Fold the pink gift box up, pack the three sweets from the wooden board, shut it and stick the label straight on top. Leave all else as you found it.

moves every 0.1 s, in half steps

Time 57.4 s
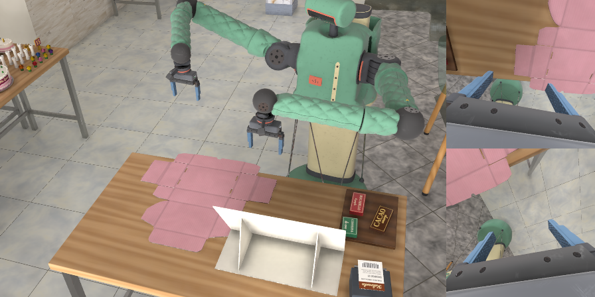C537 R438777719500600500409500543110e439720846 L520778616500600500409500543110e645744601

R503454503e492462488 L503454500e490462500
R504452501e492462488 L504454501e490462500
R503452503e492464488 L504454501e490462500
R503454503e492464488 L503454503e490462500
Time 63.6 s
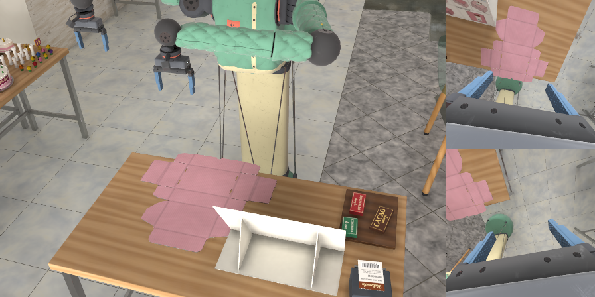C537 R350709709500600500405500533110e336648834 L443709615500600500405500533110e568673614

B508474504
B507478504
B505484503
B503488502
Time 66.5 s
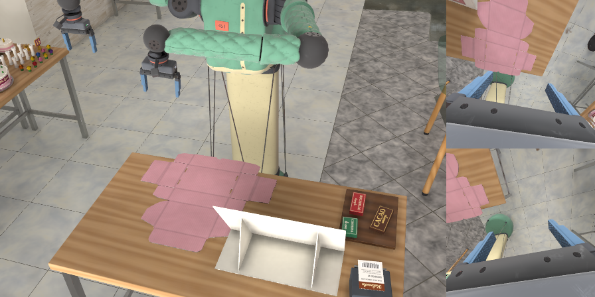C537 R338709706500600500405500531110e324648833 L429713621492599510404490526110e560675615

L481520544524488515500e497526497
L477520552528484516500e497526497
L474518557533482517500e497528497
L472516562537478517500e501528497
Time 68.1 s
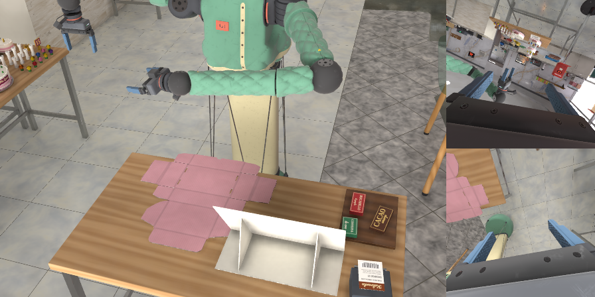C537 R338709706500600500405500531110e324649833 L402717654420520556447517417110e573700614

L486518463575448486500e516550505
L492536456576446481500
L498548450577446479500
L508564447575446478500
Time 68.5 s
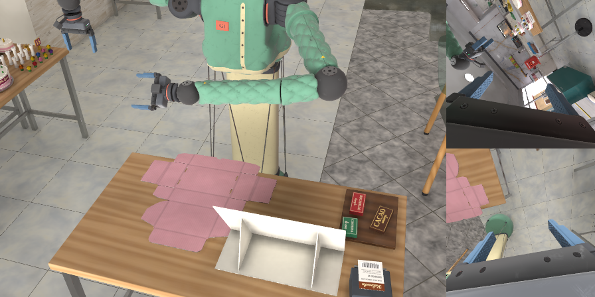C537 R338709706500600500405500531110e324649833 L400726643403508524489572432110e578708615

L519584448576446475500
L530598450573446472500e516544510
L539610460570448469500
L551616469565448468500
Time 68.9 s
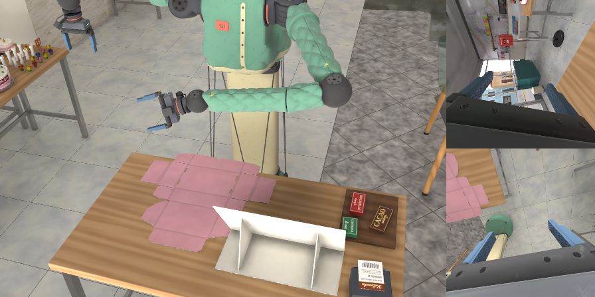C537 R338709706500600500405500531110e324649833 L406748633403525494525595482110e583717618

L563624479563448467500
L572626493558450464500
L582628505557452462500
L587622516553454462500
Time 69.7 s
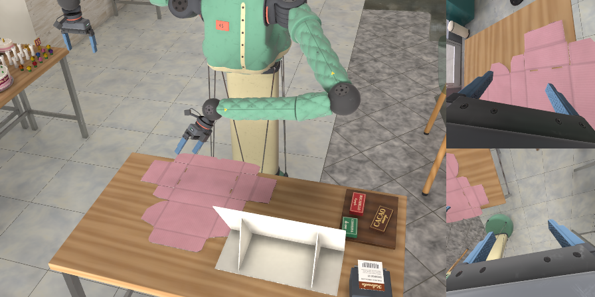C537 R338709706500600500405500531110e324649833 L443798640446582479548550572110e592729623

L596574550531468460500e507524508
L593560554528472463500
L591550552524476465500
L581540549521480468500
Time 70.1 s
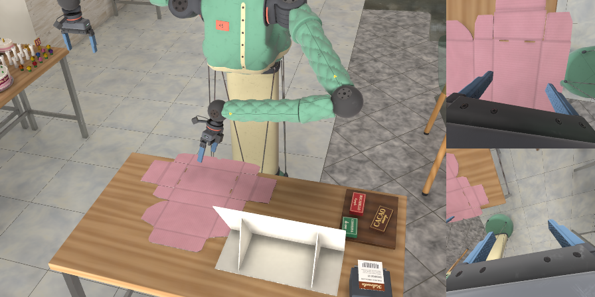C537 R338709706500600500405500531110e324649832 L462811651473596488542522588110e596734625

L574530545517482469500
L566522541514484472500
L558518536512488477500e502514506
L548512531509490482500e502514506
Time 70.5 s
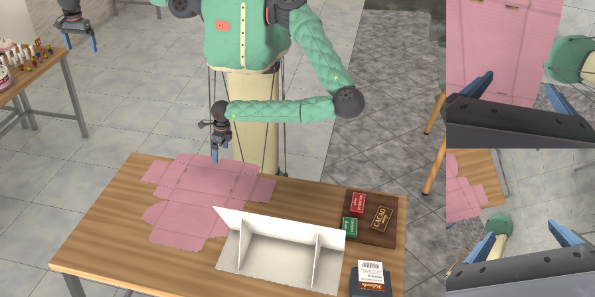C537 R338709706500600500405500531110e324649832 L474816659491599496535507594110e598736626

L537508524508492485500e499510503
L529504518506494487500
L518502511
L509498508501500497500
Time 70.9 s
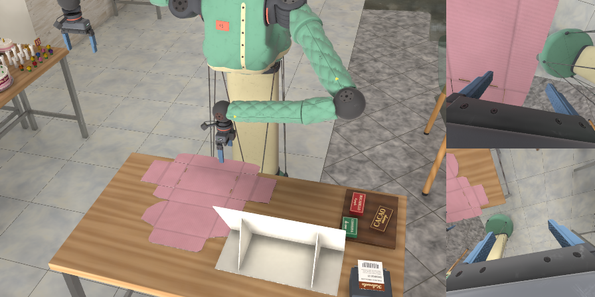C537 R338709706500600500405500531110e324649832 L480818663500600500531500595110e599737627

hold
hold
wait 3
L503496501
hold
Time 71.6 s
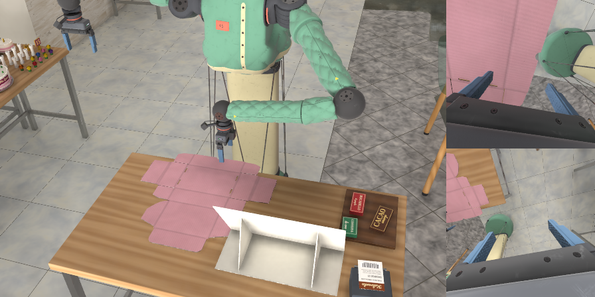C537 R338709706500600500405500531110e324649832 L480818663500600500531500595110e598737627

hold
hold
Re487522487
Re477550488
Re472568484 L503498501
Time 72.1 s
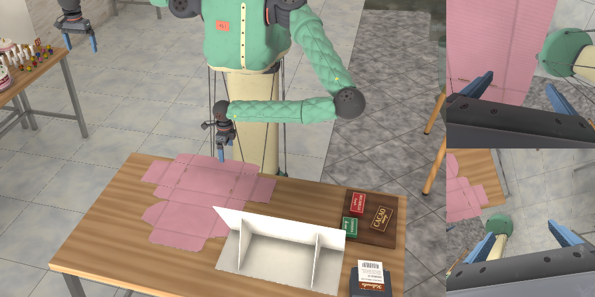C537 R338709706500600500405500531110e322653832 L480818663500600500531500595110e598737627

Re472572480
Re474572479
Re475574476
Re478570478
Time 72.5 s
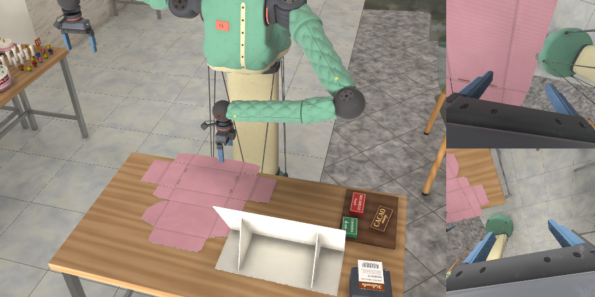C537 R338709706500600500405500531110e318666831 L480818663500600500531500595110e599737627

Re480568477
Re482564477
Re483562474
Re484558478
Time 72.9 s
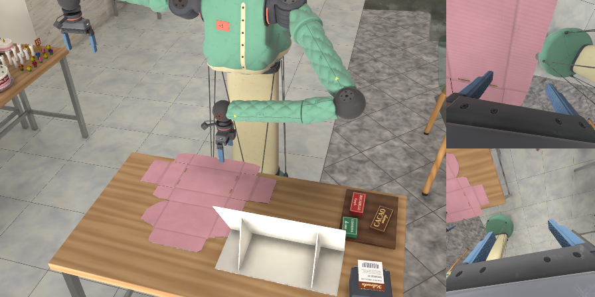C537 R338709706500600500405500531110e316674829 L480818663500600500531500595110e599737627

Re486552477
Re487548475
hold
Re489540480
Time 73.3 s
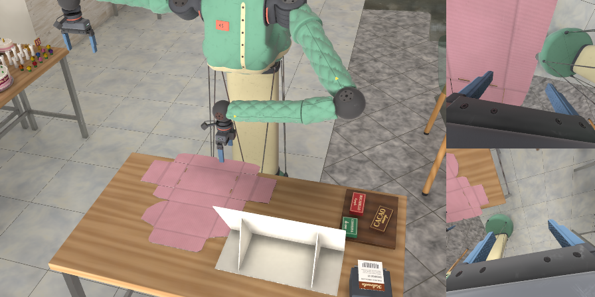C537 R338709706500600500405500531110e315680828 L480818663500600500531500595110e599737627

hold
hold
Re491526480
hold
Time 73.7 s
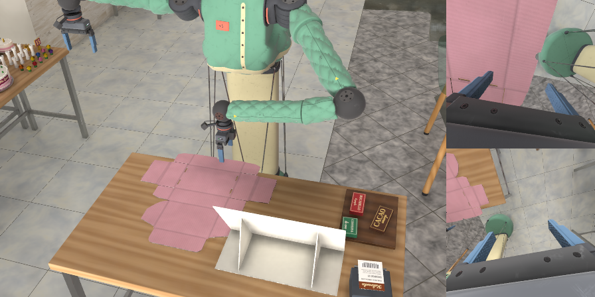C537 R338709707500600500405500531110e314683827 L480818663500600500531500595110e599737627

hold
Re493522484
hold
hold
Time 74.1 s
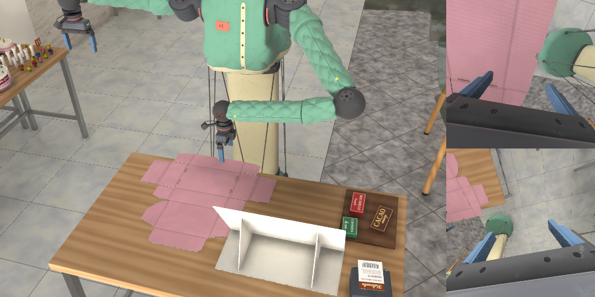C537 R338709707500600500405500531110e314685826 L480818663500600500531500595110e599737627

hold
Re494522481 Le496502501
hold
hold
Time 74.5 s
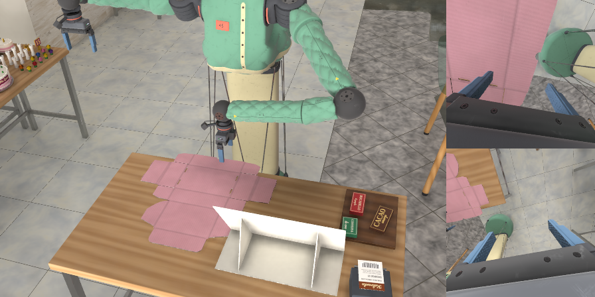C537 R338708707500600500405500531110e314686826 L480818663500600500531500595110e599737627

hold
hold
hold
Re493512485
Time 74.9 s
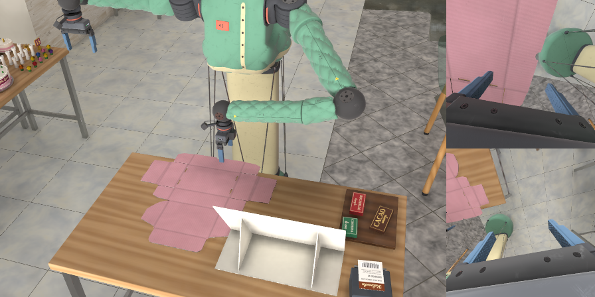C537 R338709707500600500405500531110e314687826 L480818663500600500531500595110e599737627

hold
hold
R522512489
R543534476
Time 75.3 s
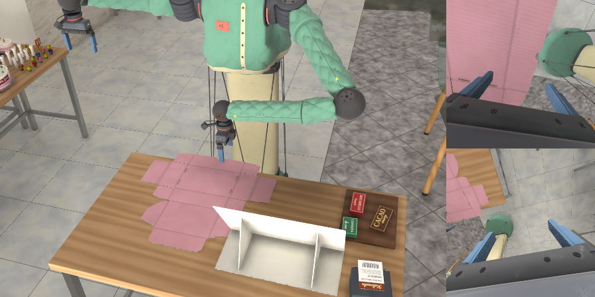C537 R338709706500600500405500531110e313688824 L480818663500600500531500595110e599737627

R565556462e485524440
R581570452e482522426 Le493498498
R588574448
R600586440
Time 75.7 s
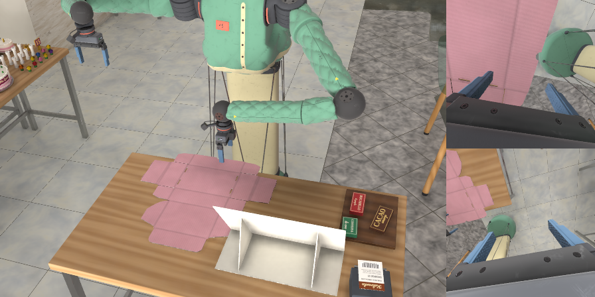C537 R350721699500600500405500532110e310693813 L480818662500600500531500595110e599737627

R602586439
R592580447
R590576447
R586576449
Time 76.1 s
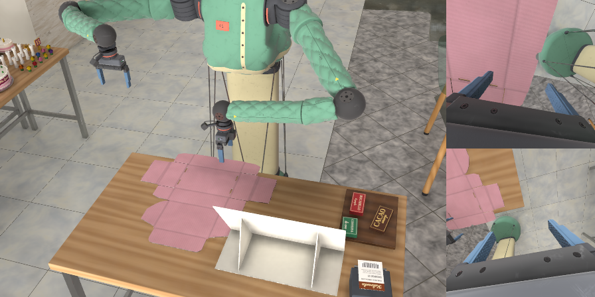C537 R373742684500600501405500531110e308701790 L480818663500600500531500595110e599737627

R586576449e506546391
R589578450e512546389
R590576447e519548384
R589576445e524552387
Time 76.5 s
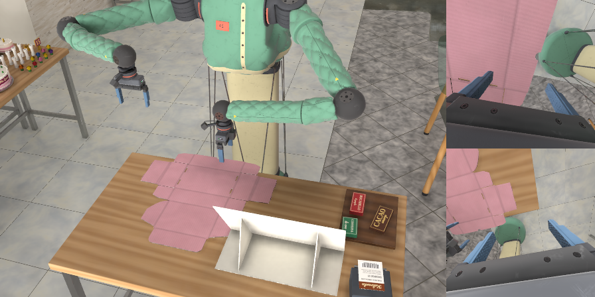C537 R391759673500600501405500531110e310711768 L480818663500600500531500595110e599737627

R588576446e530556391
R588578448e537560393
R588578448e544562395
R588576448e547562400
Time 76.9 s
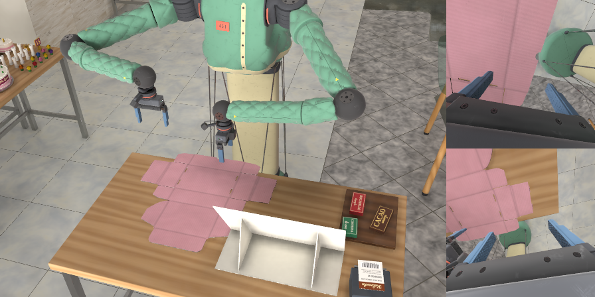C537 R410776661500600501405500531110e317723746 L480818663500600500531500595110e598737627

R588576448e554562402
R586576449e560560407
R590578447
R586574447
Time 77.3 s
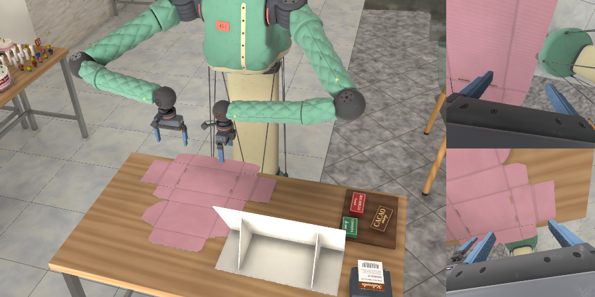C537 R426791651500600501405500531110e329735726 L480818663500600500531500595110e598737627

R585574451
R577568454
R560552466498498501500
R537530477e535520465
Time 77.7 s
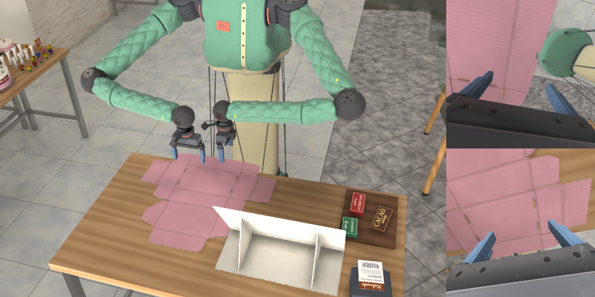C537 R444808639500600501405500531110e343746713 L481818663500600500531500595110e598737627

R516512491e517506482
hold
hold
hold
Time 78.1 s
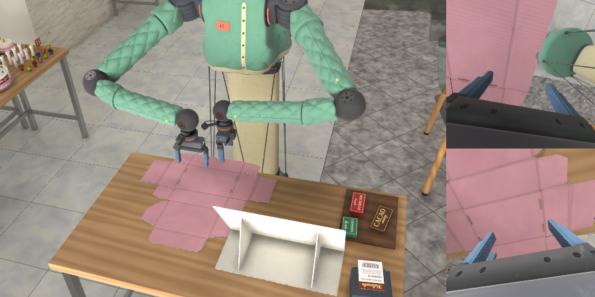C537 R446810638500600500405500530110e344747711 L481818663500600500531500595110e598737627

hold
hold
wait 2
R501494504
hold
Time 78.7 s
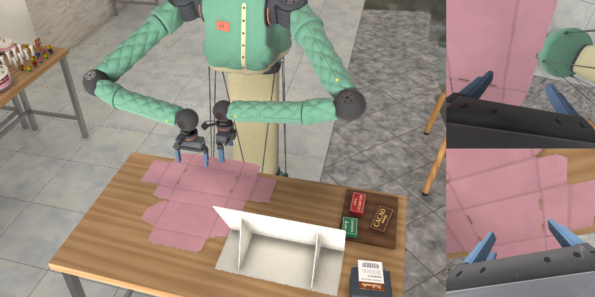C537 R446810638500600500405500530110e344747711 L481818663500600500531500595110e598737627

hold
hold
R499520503 L499504504490500508470
R499546503 L496512508481502519500
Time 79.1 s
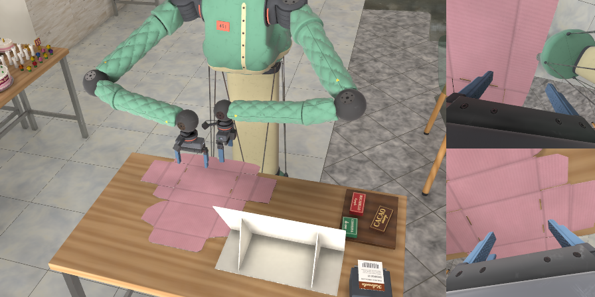C537 R446813638500600500405500530110e344747711 L480819663496600496531506595110e599738627

R501574502 L494522515469504529500
R500586500e518536505 L493526517462506538500
R498582501e518532503 L493532517460506538500
R499566503 L494536515463506535500
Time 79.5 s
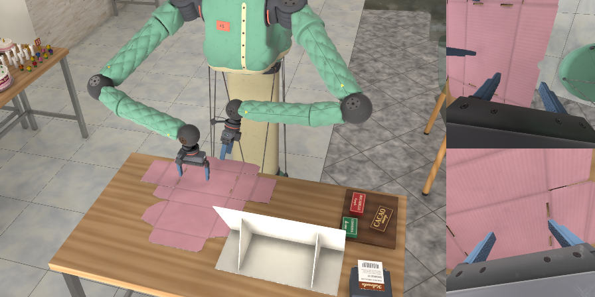C537 R446828638500600500405500530110e347754713 L479824665474593474530533589080e607746634

R501544502 L497540511475504525500
R501522502 L498538507489502512500
R500514500 L499530503
R498516501 L498518501
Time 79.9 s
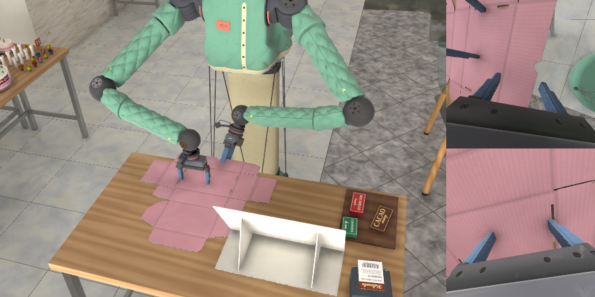C537 R446834638500600500405500530110e348757714 L478832667463586464527547584080e611754640

R498518501
L500502500
R492518502 L500500500
R485518505
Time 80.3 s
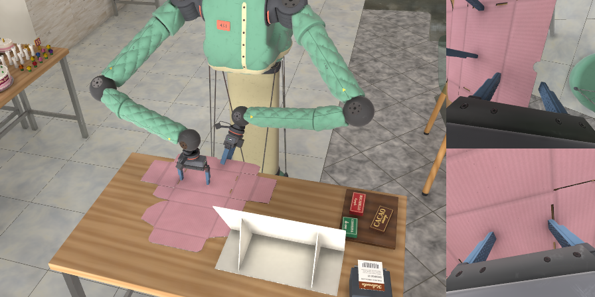C537 R446834638500600500405500530110e348757714 L479833667463586464527547584080e611755640

R477518507
R476518510
R480518509
hold
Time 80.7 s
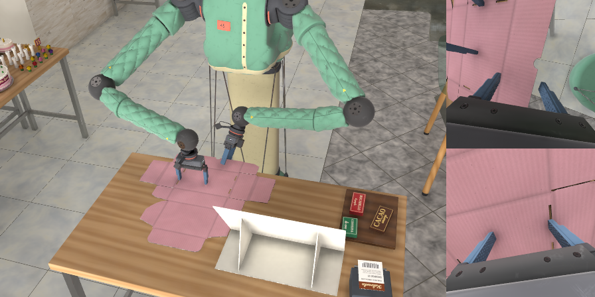C537 R444834639500600500405500530110e347757716 L479833667463586465527547584080e611755640

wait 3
R491518505500502500500
hold
L497496503
hold
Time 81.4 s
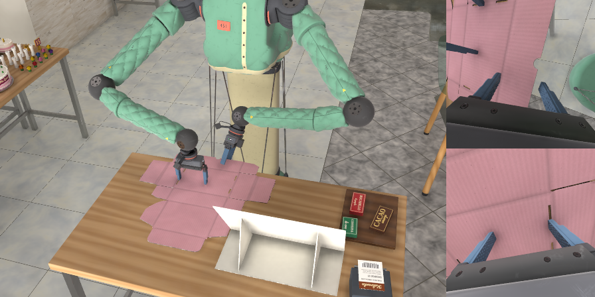C537 R444834639500600500405500530110e346757716 L478833667463586465527547584080e611755640

L497498503
hold
hold
R493518504 L502498487e502486493
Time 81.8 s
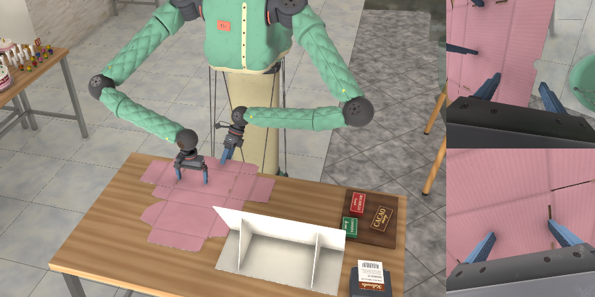C537 R444834639500600500405500530110e346757716 L478833667463586465527546584080e610755640

R497520503 L506496473498500501500e510478492
L505486477499502503500
L500472487498504507500
L496458493497506516500
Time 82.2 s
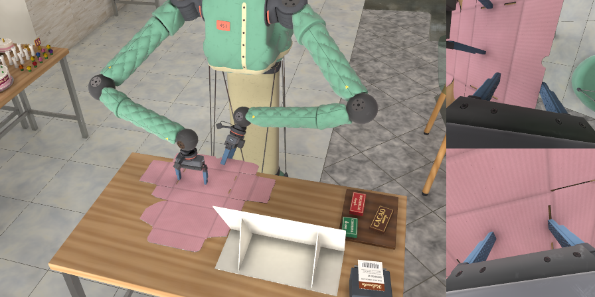C537 R444834639500600500405500530110e347757716 L479830663459584465527548583081e614751639

L494448487498510520500
R497520505 L491444478505512522500
L485446467513512521500e537438492
L481458454527510512500
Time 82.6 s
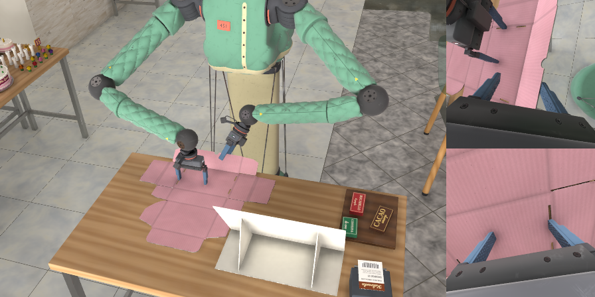C537 R444834638500600500405500531110e347757716 L477820658445579474527546584081e622743640

L477472442541508503500
L480484439544504500500
L486496444542502499500
L491504446537502498500
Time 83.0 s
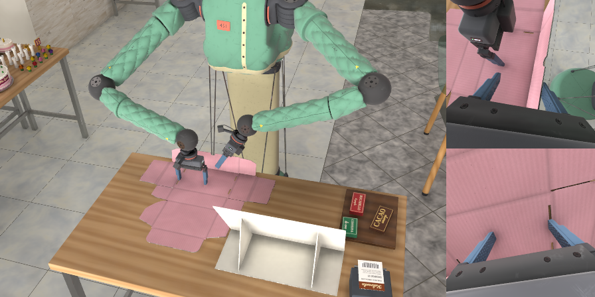C537 R444834638500600500405500531109e347757716 L474818646445583502530518594081e620726633

L490510442528500501500
L488518443518500503500
L487524454509500501500
L488522464
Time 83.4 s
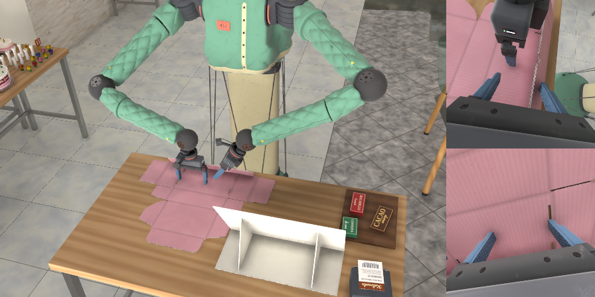C537 R444834638500600500405500531109e347757716 L472821637443581513530506595080e615719628

L494514481
hold
hold
hold
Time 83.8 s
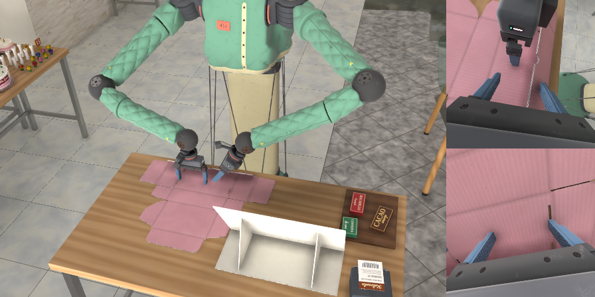C537 R444834638500600500405500531109e347757716 L471823635443581513530506595081e613719628

hold
L505484515496500495500e496488495
L511468534495500491500
L516468556494500489500
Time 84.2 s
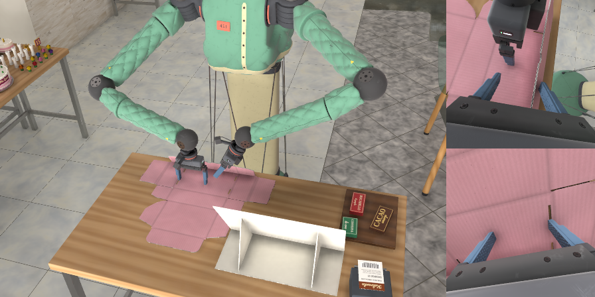C537 R444834638500600500405500531109e347757716 L473819639447584511530506595080e614717628

L521480565494500487500
L536498551496500487500
L550512530499500485500
L556520517501498485500e515490506
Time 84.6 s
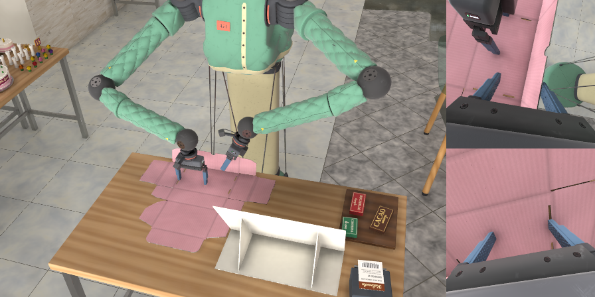C537 R444834638500600500405500531109e347757716 L480819647454588509530506595080e618717630

L561520514499498484500e515486506
L576522500496500480500
L590524485494500477500
L568516465494500481500
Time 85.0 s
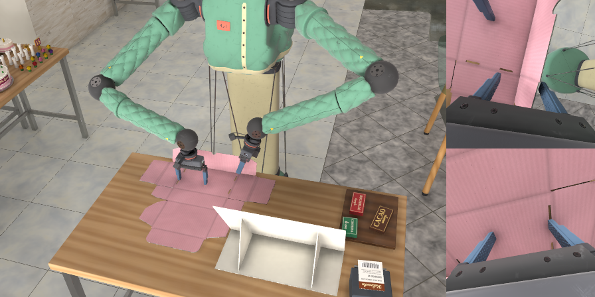C537 R444834638500600500405500531109e347757716 L498825646468595507530504595080e625714633

L534506451496500489500
L515502443498500494500
L508502441498500494500e488482489
L490500444e471488482
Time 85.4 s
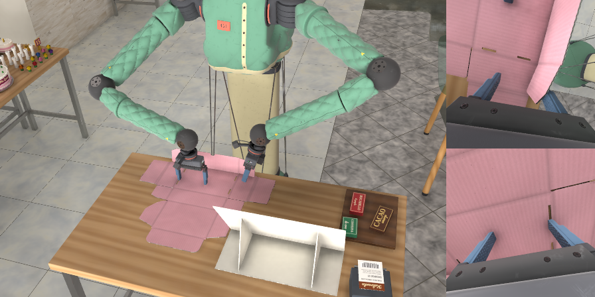C537 R444834638500600500405500531109e347757716 L501826634472596505531504595080e626710633

L469498445500500500500e461494477
L450498455502500506500
L437498468503500510500
L427498490502500514500
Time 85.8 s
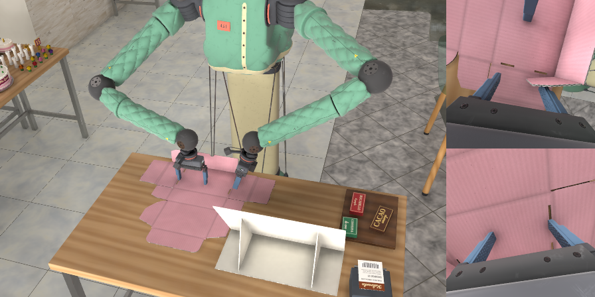C537 R444834638500600500405500531109e346757716 L492826626469595507531503595080e618711628

L428500513504500518500
L434502536506500519500e468534492
L446504553506500517500e475534495
L464504569502500514500e487530500
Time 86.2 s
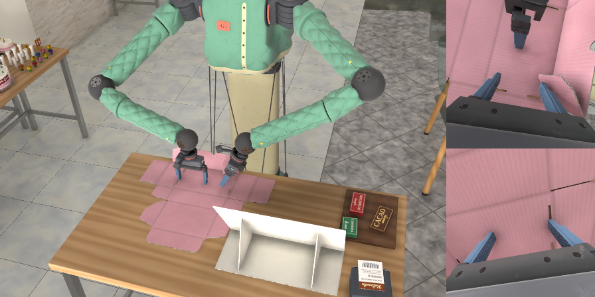C537 R444834638500600500405500531109e347757716 L478827633457589511531503595080e612717627

L484504573501500508500e495528504
L495500548
L499498515
L501494472499500498500
